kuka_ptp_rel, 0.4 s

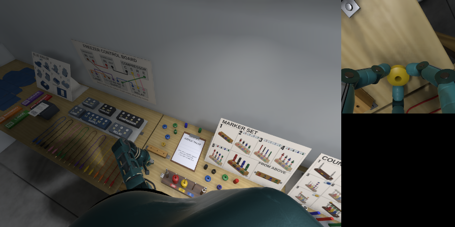R joints 4 17 66 -35 -104 -60, 427 -87 821, 0 -1 -100, 59 81 0, 28, tips 0 -22 152, 19 11 152, -20 11 152. Torso joints 799. Base. Head -35 52. Camera 92 -43 1687, 50 -35 -79, -57 -82 0

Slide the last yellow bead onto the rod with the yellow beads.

PTP_REL {A1 7.72, A2 -3.52, A3 17.75, A4 -4.79, A5 -6.27, A6 -15.87}
GRIP(13.3)
